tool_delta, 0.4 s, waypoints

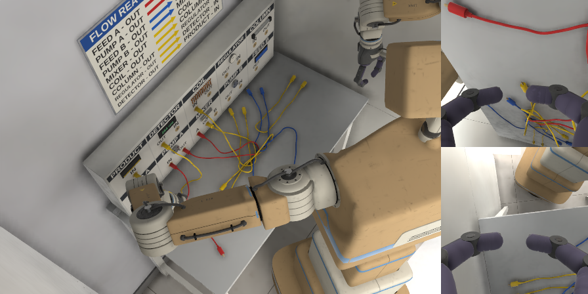R 365 1159 884, 14 98 -15, -73 0 -68, 22, tips 0 -20 130, 0 19 130. L -170 1293 521, 46 87 19, -74 25 62, 23, tips 0 20 130, 0 -20 131. Base. Camera 1390, -7 86 50, 100 9 0

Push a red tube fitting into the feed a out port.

R500500500500500500501t500500500i500501500 L518471508519514557500t500500500i500500500 B500500500
